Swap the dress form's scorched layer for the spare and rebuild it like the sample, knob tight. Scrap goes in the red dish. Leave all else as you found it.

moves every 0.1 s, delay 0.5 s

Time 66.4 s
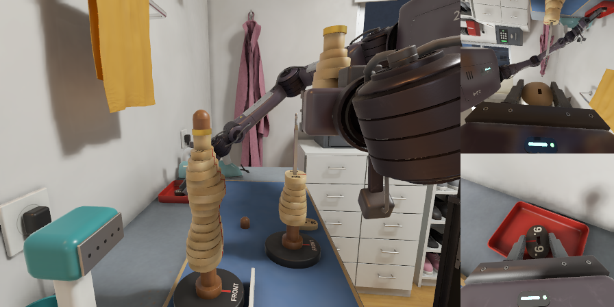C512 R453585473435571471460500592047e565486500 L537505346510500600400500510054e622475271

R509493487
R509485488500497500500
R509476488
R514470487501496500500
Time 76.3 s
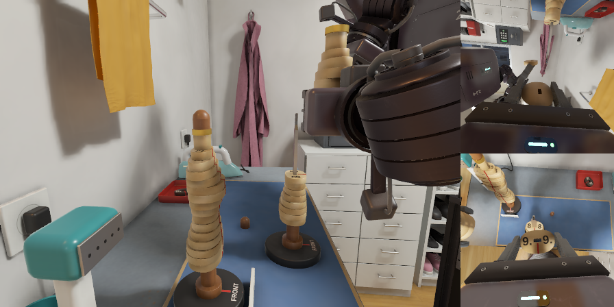C512 R544507378449586506503495600070e575409439 L537505345510500599401500510054e622475271

hold
hold
hold
hold
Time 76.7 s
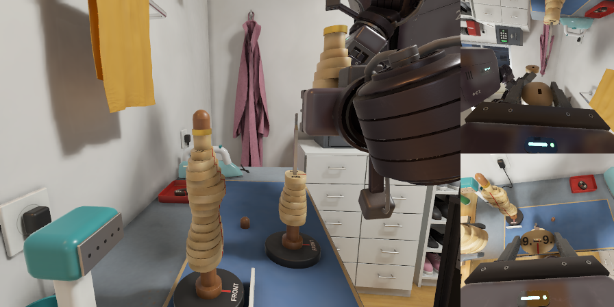C512 R542503377443582507512500599070e581406436 L537505346510500599401500510054e622474272

R501501501
R497501501
R492501502
R488501503
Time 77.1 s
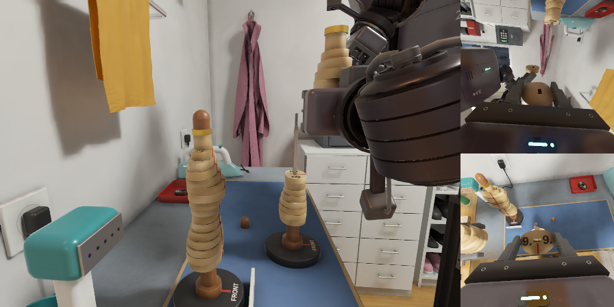C512 R543503377443582507512500599070e581406436 L537505345510500599401500510054e622474271

R487502504
R487501503
R491501502
R496501502
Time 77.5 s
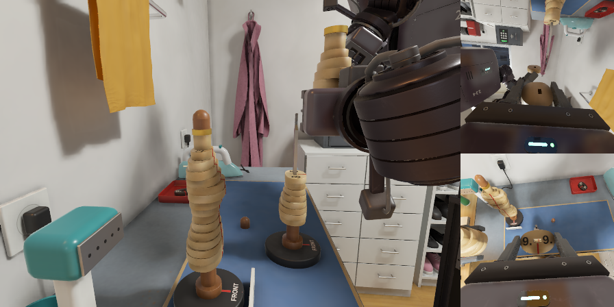C512 R540503377443582507512500599070e581406436 L537505346510500599401500510054e622474271

hold
hold
R504500500
hold
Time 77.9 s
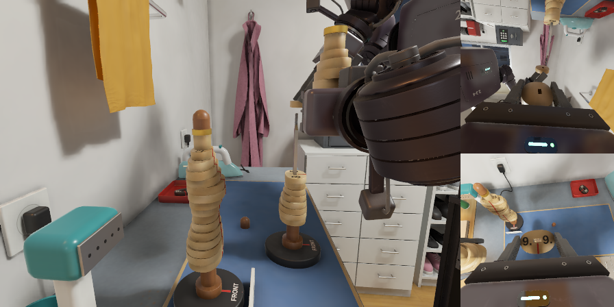C512 R533503378443582507512500599070e579407438 L537505346510500599401500510054e622474271

hold
hold
hold
R505500500
hold
